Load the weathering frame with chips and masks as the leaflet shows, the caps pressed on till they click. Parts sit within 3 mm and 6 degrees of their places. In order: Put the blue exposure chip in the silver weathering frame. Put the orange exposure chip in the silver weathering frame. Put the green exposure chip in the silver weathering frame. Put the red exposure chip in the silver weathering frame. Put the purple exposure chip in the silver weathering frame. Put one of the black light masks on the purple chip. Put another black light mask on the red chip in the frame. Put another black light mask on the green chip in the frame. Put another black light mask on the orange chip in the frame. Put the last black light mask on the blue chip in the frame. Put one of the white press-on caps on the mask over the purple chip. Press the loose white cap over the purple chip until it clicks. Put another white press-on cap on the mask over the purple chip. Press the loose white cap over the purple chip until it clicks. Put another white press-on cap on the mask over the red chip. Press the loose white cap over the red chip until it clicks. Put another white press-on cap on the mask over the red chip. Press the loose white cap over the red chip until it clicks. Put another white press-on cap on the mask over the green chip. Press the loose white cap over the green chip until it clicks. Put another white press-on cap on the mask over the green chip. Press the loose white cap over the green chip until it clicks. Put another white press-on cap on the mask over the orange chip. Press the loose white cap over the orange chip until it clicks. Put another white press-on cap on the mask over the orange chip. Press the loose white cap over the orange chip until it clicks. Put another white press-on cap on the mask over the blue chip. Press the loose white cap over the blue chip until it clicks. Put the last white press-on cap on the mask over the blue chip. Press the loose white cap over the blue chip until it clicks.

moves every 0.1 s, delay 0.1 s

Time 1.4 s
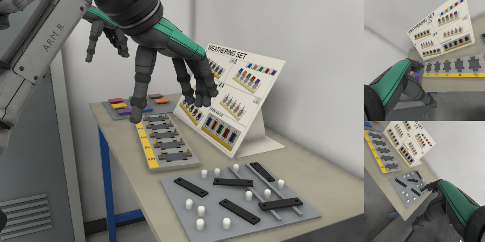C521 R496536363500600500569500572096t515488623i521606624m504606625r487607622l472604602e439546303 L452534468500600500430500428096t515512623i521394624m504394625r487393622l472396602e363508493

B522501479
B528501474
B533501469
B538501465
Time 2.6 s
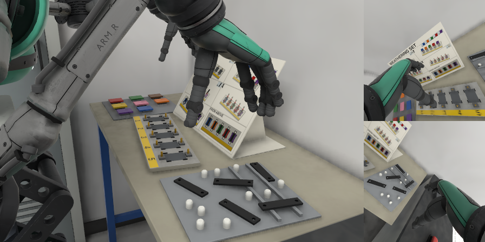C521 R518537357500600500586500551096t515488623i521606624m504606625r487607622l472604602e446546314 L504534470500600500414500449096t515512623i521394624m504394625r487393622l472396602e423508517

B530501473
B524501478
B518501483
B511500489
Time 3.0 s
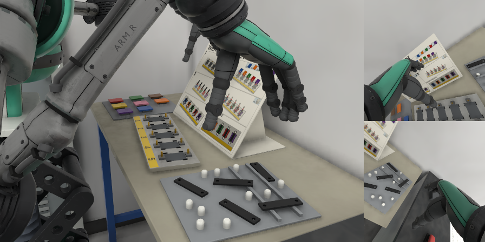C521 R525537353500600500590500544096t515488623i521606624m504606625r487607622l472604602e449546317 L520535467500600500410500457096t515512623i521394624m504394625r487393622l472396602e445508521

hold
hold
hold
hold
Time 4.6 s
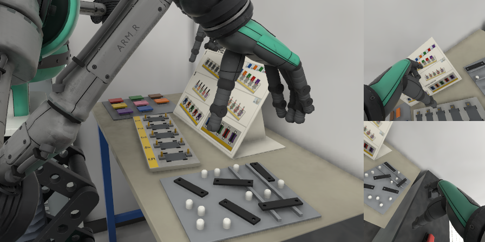C521 R526537353500600500591500542096t515488623i521606624m504606625r487607622l472604602e450546317 L522534466500600500409500458072t515512623i515395624m506456579r490460574l479462575e447508521

Lm500500498r500499497l500499494
Ll501500498
Ll501500498
L497502504t500496501i500510502r500500499
L490507514500501500500t500490502i500516502l500499498
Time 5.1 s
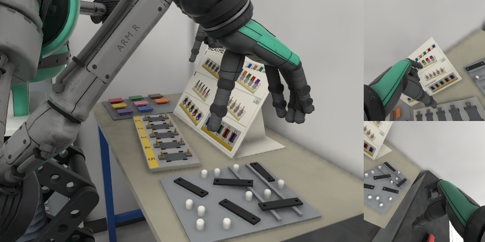C521 R526537353500600500591500542096t515488623i521606624m504606625r487607622l472604602e450546317 L522534466500600500409500458072t515512623i515395624m506456575r490460567l479462561e447508521

L483512524500504500500t500489501i500516501
L477516532500510500500t500487500i500509500
L475517535500516500500t500490500
L475518536500519500500i501508500m500500499
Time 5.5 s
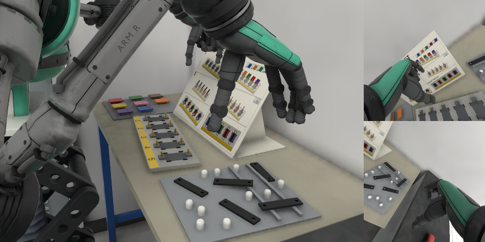C521 R526537352500600500591500542096t515488623i521606624m504606625r487607622l472604602e450546317 L516539474500600500407500464050t515500625i515412625m506456575r490460566l479461560e438511529

L475518535500519500500t500499500i500501500m500500499
L476517534500519500500t500496500i500504500e445497523
L476517534500519501500t500499500i500497500m500500501
L476517534499520501500
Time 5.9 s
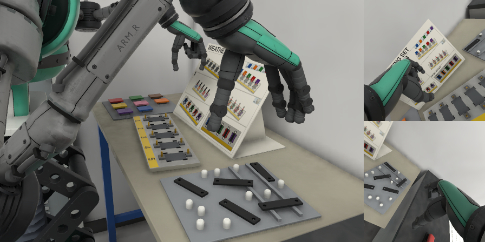C521 R526537353500600500591500542096t515488623i521606624m504606625r487607622l472604602e450546317 L505547490501600501400501493041t515493625i515417626m506456574r490460566l479461560e410511542

L476517534499519500500i500497500
L476518534500519500500
L476518534500519500500
L476517535500520500500
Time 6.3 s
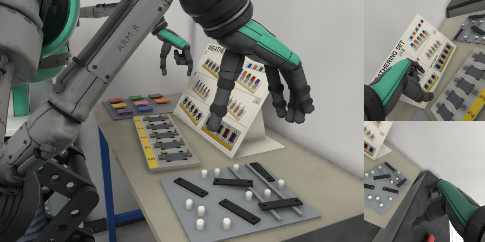C521 R526536353500600500591500542096t515488623i521606624m504606625r487607622l472604602e450546317 L495554504500600500402500520043t515493625i515414626m506456575r490460566l479461560e391508544

L476517535500520500500
L476517535500519500500
L476517534500519500500
L477517534500520500500
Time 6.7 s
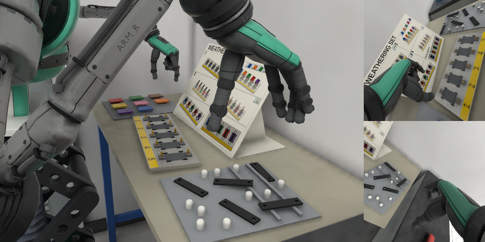C521 R526536353500600500591500542096t515488623i521606624m504606625r487607622l472604602e450546317 L486560516501600500410500543043t515493625i515414626m506456575r490460566l479461560e382506543

L477518534500520501500
L477518534500520501500
L476517535500520500500
L476517535500520500500
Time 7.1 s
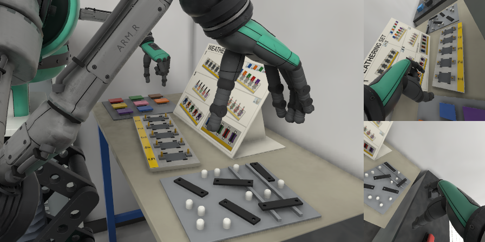C521 R526536353500600500591500542096t515488623i521606624m504606625r487607622l472604602e450546317 L477568530500600500424500565043t515493625i515414626m506456575r490460566l479461560e378505543

L477519533500520500500
L479524530500520500500
L483531525500517500500
L490536516501512501500
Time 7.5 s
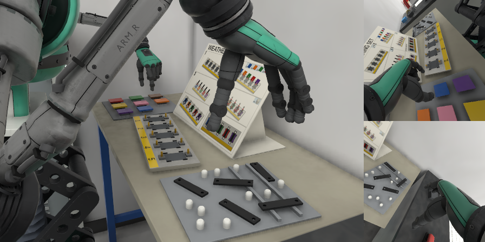C521 R526536353500600500591500542096t515488623i521606624m504606625r487607622l472604602e450546317 L466577545501600499448501585043t515493625i515414626m506456575r490460566l479461559e381508543

L495535507501507501500e513511500
L499526502
L500515501
L500508499
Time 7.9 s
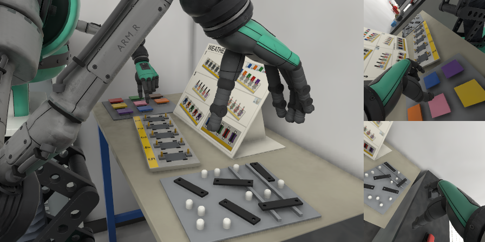C521 R526536353500600500591500542096t515488623i521606624m504606625r487607622l472604602e450546317 L464590548500600500456500590043t515493625i515414626m506456575r490460566l479461560e385512543

L499504500
hold
L500500500
hold
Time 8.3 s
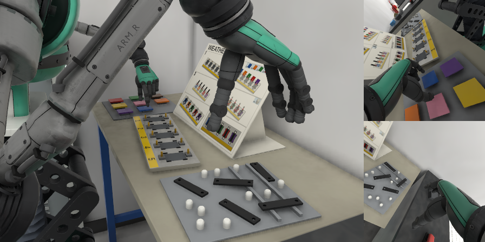C521 R526537353500600500591500542096t515488623i521606624m504606625r487607622l472604602e450546317 L464591548500600500455500590043t515493625i515414626m506456575r490460566l479461560e385513543

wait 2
L500500499
L502500498t500493500i500508500m500500498r500500499l500500499
L503501497500501500500t500501500i499500500m500500499r501500500l501500500
L504501496t500491499i500509499m500500499r500500499l500500499
L503502495500501500500t500502500i500497500m500500501r500500501l500500501
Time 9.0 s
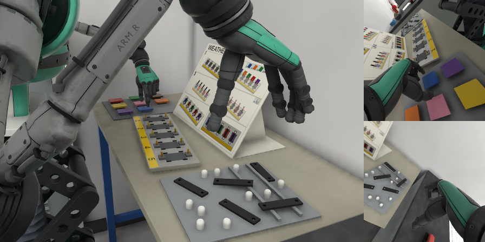C521 R526536353500600500591500542096t515488623i521606624m504606625r487607622l472604602e450546317 L465592547500600500456500590039t515490625i515417626m506456573r490460565l479461559e386513543

L503501495500501500500
L502502496500501500500
L502503498500501500500
L501505499
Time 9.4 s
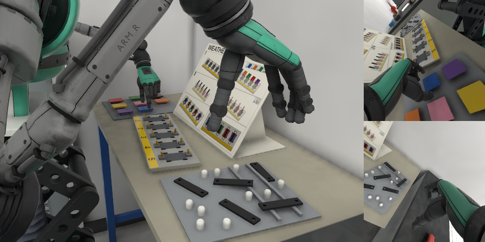C521 R526536353500600500591500542096t515488623i521606624m504606625r487607622l472604602e450546317 L466592545500600500457500590040t515491625i515416626m506456574r490460566l478461560e387514543

L500505500
L500505500
L500505500
L500505500
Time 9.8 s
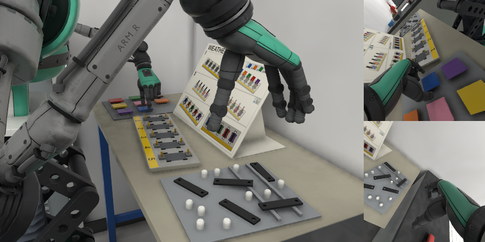C521 R526536353500600500591500542096t515488623i521606624m504606625r487607622l472604602e450546317 L466595545500600500458500591041t515491625i515415626m506456574r490460566l478461560e387515542

L500505500
L500504500
L499505500
L499505500
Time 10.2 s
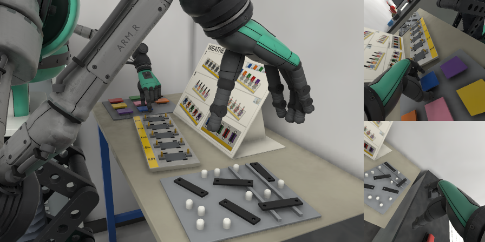C521 R526537353500600500591500542096t515488623i521606624m504606625r487607622l472604602e450546317 L466596545500600500458500591041t515491625i515415626m506456574r490460566l478461560e388516542

L500505500
L500505500
L500500500
hold
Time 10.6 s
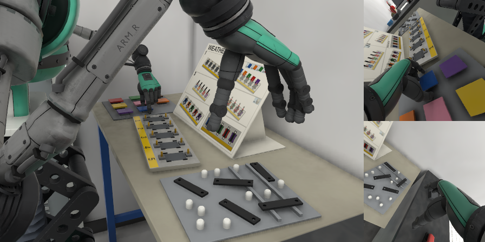C521 R526536352500600500591500542096t515488623i521606624m504606625r487607622l472604602e450546317 L466598545500600500458500591041t516492625i515416626m506456574r490460566l478461560e388516542

hold
hold
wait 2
L501499500t500498500i500502500
L501498500t500492500i500507500
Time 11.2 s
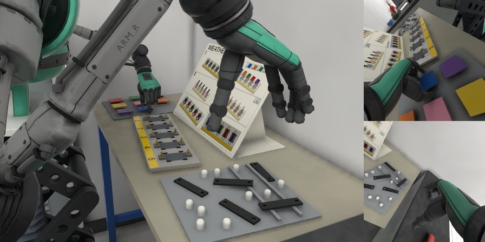C521 R526537352500600500591500542096t515488623i521606624m504606625r487607622l472604602e450546317 L466598545500600500458500591041t515492625i515415626m506456574r490460566l478461560e388516542

Lt500489500i500511500
L500498500t500490500i500511500
Lt500491500i500506500
Lt500502499i500502499
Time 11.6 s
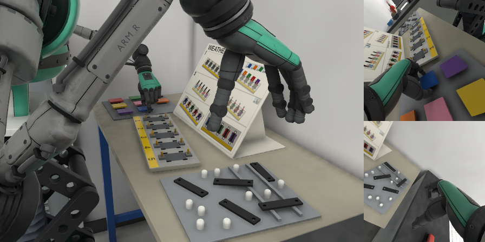C521 R526536353500600500591500542096t515488623i521606624m504606625r487607622l472604602e450546317 L467597545500600500458500591026t515482625i515425626m506456574r490460566l478461560e388516542

Lt500497499i500507499m500500499r500500499l501500499
Lt501492498i501513497m500500497r500500497l501500497
Lt501486497i501514497
Lm500500497r500500497l501500497
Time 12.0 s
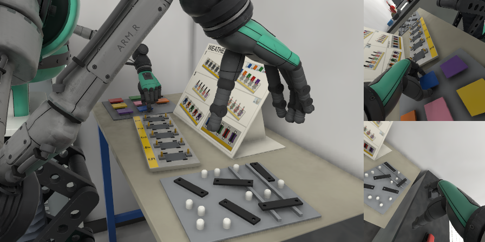C521 R526536353500600500591500542096t515488623i521606624m504606625r487607622l472604602e450546317 L467597545500600500458500591025t515482624i515428625m506456572r490460564l479461558e388516542

Lt501484497i502514497m500500497r500500497l501500497
Lm500500497
Lt501485498m500500497r500500497l500500498
L500494500m500500497l500500498
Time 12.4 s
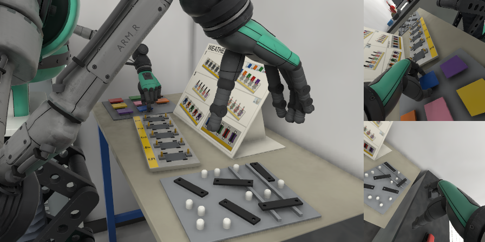C521 R526536353500600500591500542096t515488623i521606624m504606625r487607622l472604602e450546317 L467597545500600500458500591025t515482624i515428625m506456569r490460561l479461555e388516542

L500483500500501499500m500500497r500499497l500500498
L502472495500502499500
L505465488501504498500m500500497r500499498l500499498
L510469477501505498500
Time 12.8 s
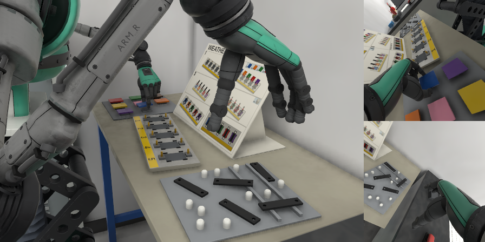C521 R526536353500600500591500542096t515488623i521606624m504606625r487607622l472604602e450546317 L467590544501600500459500591025t515482624i515428625m506456565r490459558l479461553e386513543

L515482466501505498500
L518494458500504499500m500499499r499499499l500499499
L519500456500504498500
L517505462500504498500
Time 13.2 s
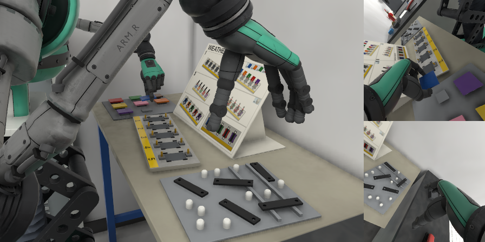C521 R526537353500600500591500542096t515488623i521606624m504606625r487607622l472604602e450546317 L473583530503600501465500594025t515482624i515428625m506456563r490458557l478459551e388513543

L513511470500504498500r500498499l500499500
L508514481e511506499
L504513491
L501509498
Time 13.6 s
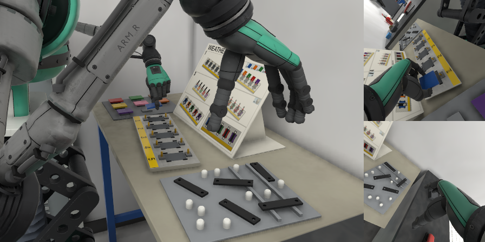C521 R526537353500600500591500542096t515488623i521606624m504606625r487607622l472604602e450546317 L478587519505600502469500595025t515482624i515428625m506455563r490457556l478458551e392516542

L500506500
hold
hold
hold
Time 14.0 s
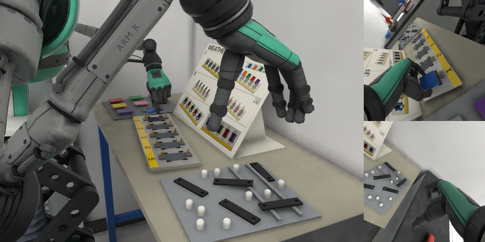C521 R526537353500600500591500542096t515488623i521606624m504606625r487607622l472604602e450546317 L479589519506600501469500595025t515482624i515428625m506455563r490457556l478458551e392517542

hold
L499500500
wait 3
L501500499
L502501497
L502502495
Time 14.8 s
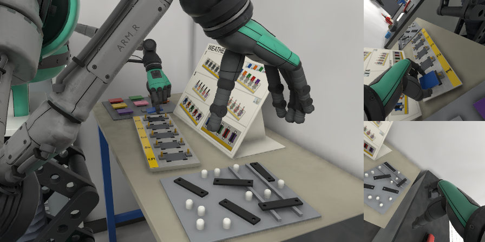C521 R526536353500600500591500542096t515488623i521606624m504606625r487607622l472604602e450546317 L479590519506600501469500595025t515482624i515428625m506455563r490457556l478458551e392517542

L502502495
L502502496
L501503498
L500505499500499500500
